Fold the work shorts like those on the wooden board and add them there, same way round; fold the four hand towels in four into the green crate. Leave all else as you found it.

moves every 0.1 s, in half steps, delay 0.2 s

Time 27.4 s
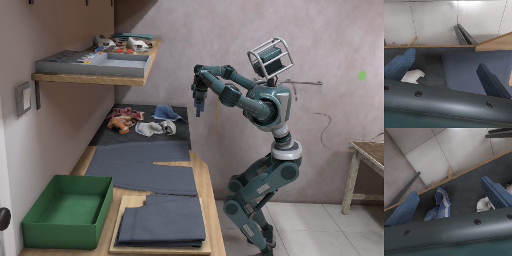C517 R518636814500600500480500402110e565592871 L520629733500600500480500402110e550587665

hold
L500490484499492504500
L498472460497482513500
L499460443495474519500
L498458440494472521500
L497458442494472521500
L497458439495472519500
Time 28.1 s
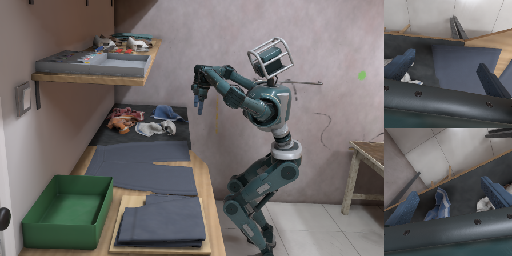C517 R518636814500600500480500402110e565592871 L520623723490599497495496400110e555587660

L497458439495472519500
L498458440494472521500
L498458440492472519500e530500481
L500458439494472518500
L498458438495472519500
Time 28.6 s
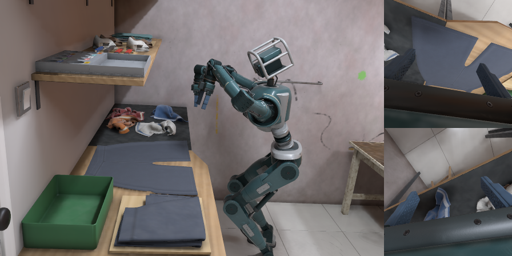C517 R518636814500600500480500402110e565592871 L519611707473595487522494403110e564589653

L497458439494472521500e535494484
L500456439494472521500e545480487
L501456440494474521500e547480489
L500458439495474519500e543484490
L497464449495476516500e532486495
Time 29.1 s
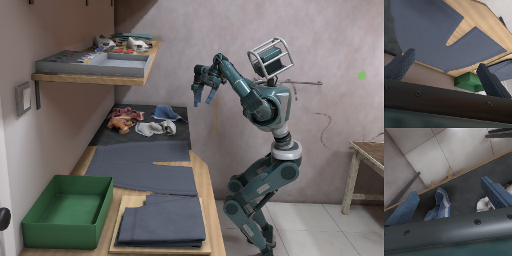C517 R518636814500600500480500402110e565592871 L519599690460588474548496412110e574587648

L498480473e514492498
L498494493498496503500
hold
hold
R504500495500498500493 L499502502
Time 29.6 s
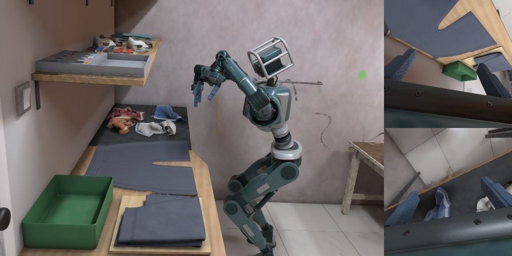C517 R518636814500600500480500402110e565592871 L519593682456583466560499420110e580585647

R519500469500486500500 L487508507497506508500
R535498439500476500487 L473514512492512517500e489522494
R542498424500470500500 L467516513490514520500e485530493
R543500422500468500493 L469516514490514520500e487530495
R545500423500468500500 L468514515490514523500e489528494
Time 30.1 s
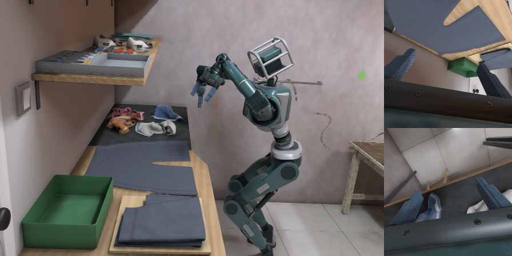C517 R523636805500600500492500400096e564591868 L515595683448578466555500417110e579587646

R544498425498470499492 L468514515490514523500e491530493
R544498425498470499500 L469516514490514520500e492528494
R544500425500470500493 L469516514490514520500e494528495
R544500425500470500500 L469514514490514520500
R545500423498470499493 L468516515490514520500
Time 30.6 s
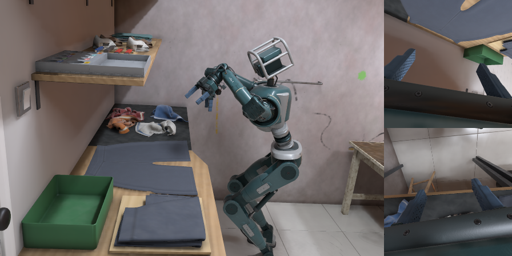C517 R535635784500600500522500402076e558589856 L506599687429562466544501410110e576594645

R544500425498470499500 L469516517491514521500
R541500431500470500500 L472512516491512521500
R526498457499482502500 L483508509493508512500
hold
R500500500498500499500
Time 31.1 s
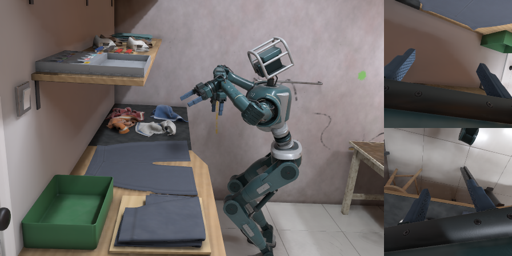C517 R546635764500600501548501412067e554588840 L498603691416545471533500406110e576600643

hold
L505502497502500497495
L523516487508496486500
L540528478514492475495
L551536474518490471500
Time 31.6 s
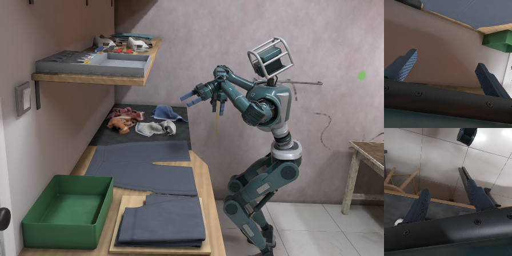C517 R546635764500600500548500412067e553588838 L498604691416547471532500405105e576601643

L554536474516490470495
L554536474516492470500
L551534474517492468495
L551534474517490468500
L553534475517490468496
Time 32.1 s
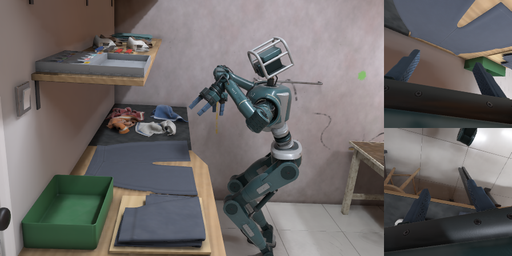C517 R546635764500600500548500412067e553588838 L512613684435572475540505409091e581608640

L555534475517490468500
L553532475515490471495
Re500502500 L538524481512494479500e521514496
Re500502500 L524516489507496485500e521500496
L519512492505496487500e517496495
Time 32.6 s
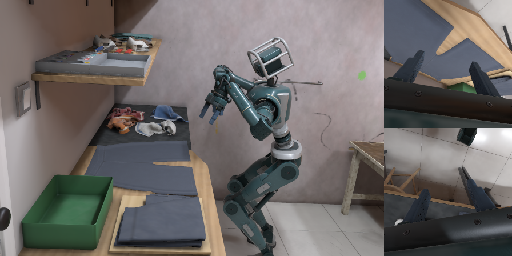C517 R546635764500600500548500412067e553588838 L526622677459590483549506413081e586616639

Re500500500 L517510491506496489500e517496498
L516508492505496491500e517498495
Re500502500 L518510494505498491495e517496498
L530516488510496485500e529498495
Re500502500 L544526479514492475490e544496496
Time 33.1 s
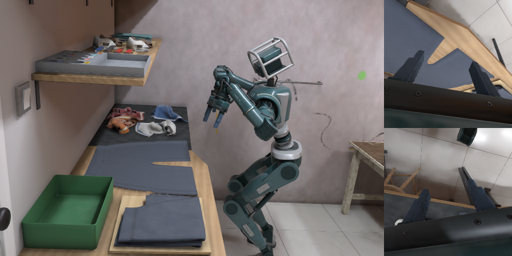C517 R546635764500600500548500412067e553588838 L531625675470594487553505415081e591615638

Re503494500 L553528475516490470500e551490497
L554530476517492468485e550488501
L554528476516492470500e553488501
L556528478516490470500e552488502
L538520484512492479500e533490503
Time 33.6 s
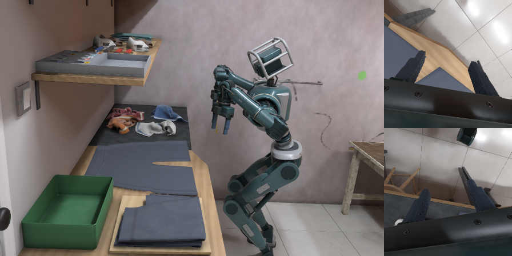C517 R546635764500600500548500412067e554587838 L544632669494600499559503419073e603614637

L515508494
L503500500501500498500
hold
hold
R500494500e500492500 L500494500e498492499
R500480500e500478500 L499480502e498478499
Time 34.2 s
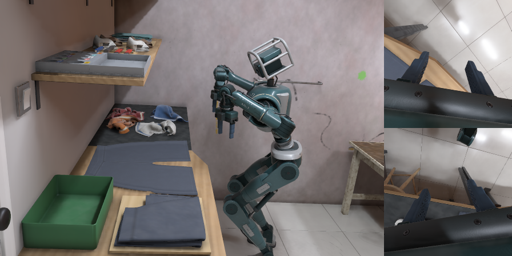C517 R546635764500600500548500412067e554588838 L551635667507600506563501422066e610612637

R500464500e500464500 L499464502e497464500
R500452500e501456498 L500452500e496458499
R500448500e501454498 L500448500e496458499
R500454500e501456498 L500454500e497458500
R500466500e500462500 L500466500e503460500
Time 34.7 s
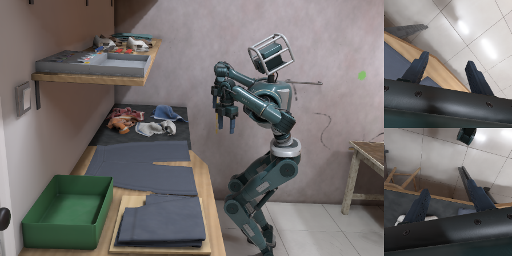C517 R546628764500600500548500412067e554580838 L550628667507600506563500422066e610605637

R500482500e497474500 L501482498e507468501
hold
hold
hold
hold
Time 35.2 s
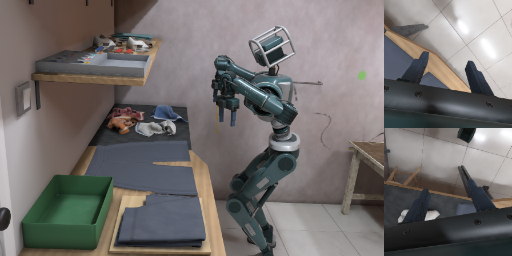C517 R546620764500600500548500412067e553572838 L551620667507600506563500422066e611596637

hold
hold
B500502499
B499504499
B498506498
B498507497
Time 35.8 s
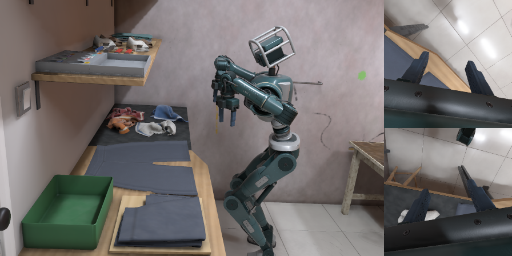C517 R546620764500600500548500412067e554572838 L550620666507600506563500422066e610597637

L500500500 B498509497
B497511497
B497513496
B496514495
B496516494
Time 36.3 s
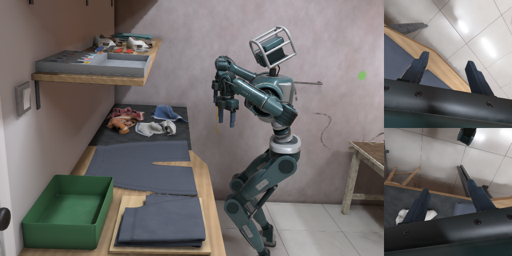C517 R547620759500600500547500412067e555572834 L550620662507600506562500421066e609597633

B496517494
B495519494
B495521493
L500500500 B495522492
B494524492
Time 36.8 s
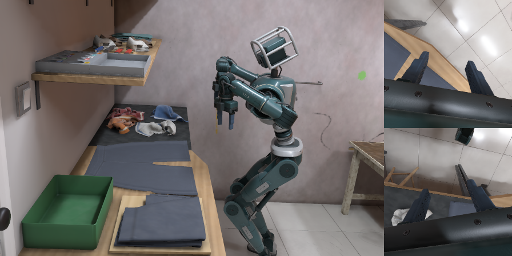C517 R547620751500600500545500411067e556572827 L548620654507600506560500420066e607597624

B493525492
B493527491
B493528490
B493529490
B493530490
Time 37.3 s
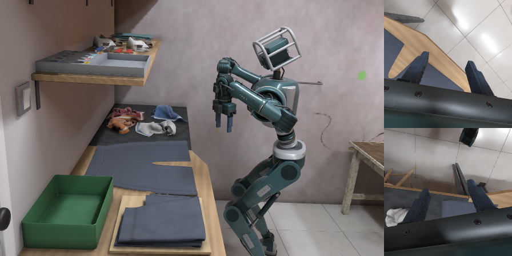C517 R547620740500600500542500409067e559572815 L544620643507600505557500418066e603597611

B492531489
B492533489
B492534488
B492535488
B491535488
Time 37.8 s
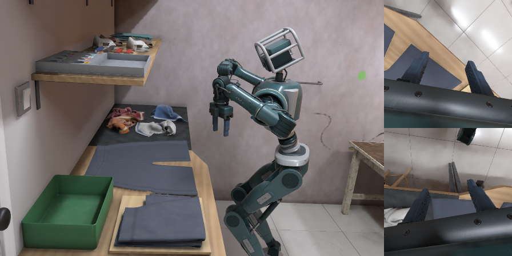C517 R546620725500600500538500408067e561572800 L540620628507600505554500416066e597597594

B491536488
B491537487
B491538487
B490539487
B490539487
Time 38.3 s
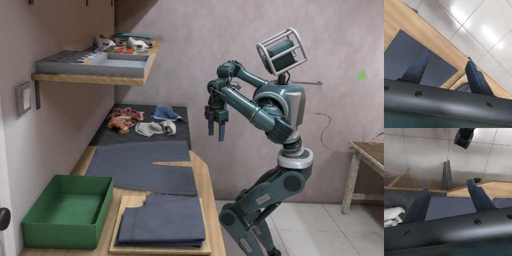C517 R545620709500600500534500406067e564572783 L534620612508600505550500413066e589597576

B490539486
B491540486
B491541486
B490541487
B490540486
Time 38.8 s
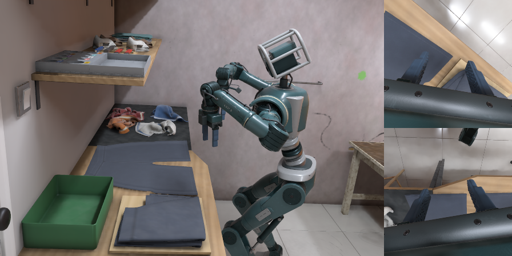C517 R543620691500600500529500404067e565572764 L527620595508600504545500411066e580597556

B490540486
B490541486
B490541486
B490541486
B490540486
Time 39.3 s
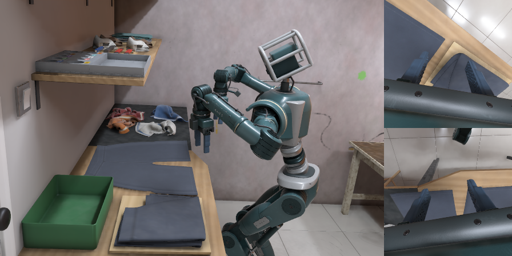C517 R539620672500600500524500403067e566572744 L518620577508600504540500409066e570597536

B490540487
B490540487
B491539487
B491539486
B491538487
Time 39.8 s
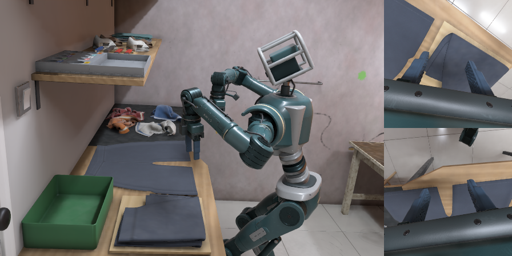C517 R535620654500600500519500402067e565572725 L509620560508600504536500407066e558597516

B490538487
B491537488
B491536488
B492535488
B492534488
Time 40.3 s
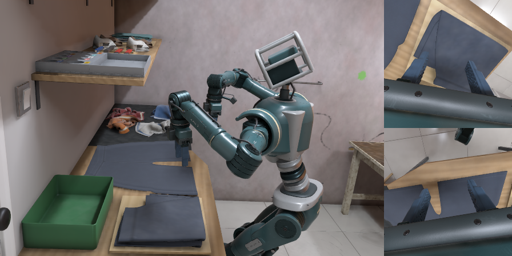C517 R530620637500600500514500401067e564572706 L500620545508600503531501405066e546597498

B492533488
B492532489
B492531490
B492529490
B493528490
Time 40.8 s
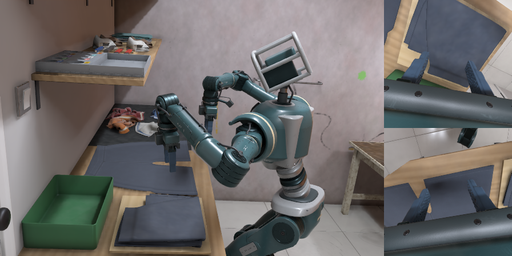C517 R525620623500600500509500400067e562572690 L490620532508600503527500404066e535597483

B494527491
B494526491
B494524492
B494522492
B494521493
